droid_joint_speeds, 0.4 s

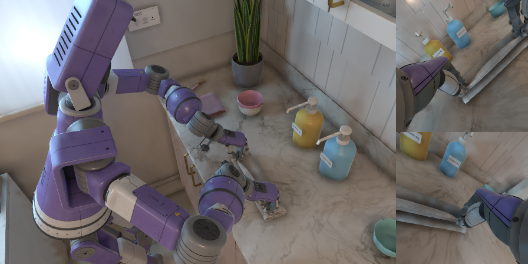R joints 96 63 -108 118 -158 67 -81, 486 -277 42, 13 -5 -99, 93 -34 14, 0, tips 15 37 126, 21 52 126, 4 52 125, -13 47 122. L joints 82 21 -90 102 22 -69 73, 498 -57 44, 13 -4 -99, -94 31 -14, 0, tips 14 -37 125, 21 -51 126, 4 -51 126, -12 -46 122. Torso joints 491. Camera 132 -775 983, 21 68 -70, 92 -38 -9

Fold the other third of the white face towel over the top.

[-0.01, 0.00, 0.00, 0.00, -0.01, 0.00, 0.01, 1.00, 0.000, 0.000, 0.000, 0.000, 0.000, 0.000, 0.000, 0.000, 0.000, 0.000, 0.000, 0.000, -0.01, 0.01, 0.00, 0.01, -0.02, 0.00, 0.01, 1.00, 0.000, 0.000, 0.000, 0.000, 0.000, 0.000, 0.000, 0.000, 0.000, 0.000, 0.000, 0.000, 0.000]
